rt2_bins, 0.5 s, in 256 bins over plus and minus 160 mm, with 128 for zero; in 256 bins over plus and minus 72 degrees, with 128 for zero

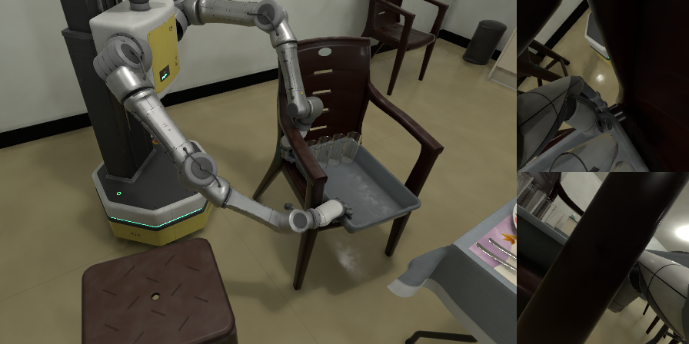R 835 -238 440, 52 39 -76, 61 45 65, 12, tips 15 32 134, 25 61 136, 6 60 136, -11 59 132. L 627 19 473, 30 22 -93, 77 52 37, 9, tips 16 -35 135, 25 -60 136, 6 -60 135, -11 -60 132. Camera 649 -1069 1337, -11 73 -67, 98 20 7

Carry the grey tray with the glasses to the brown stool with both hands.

0 128 128 128 128 128 128 255 132 160 112 125 109 119 127 120 123 128 126 128 127 128 128 128 128 128 255 129 114 124 127 135 125 128 132 127 128 132 127
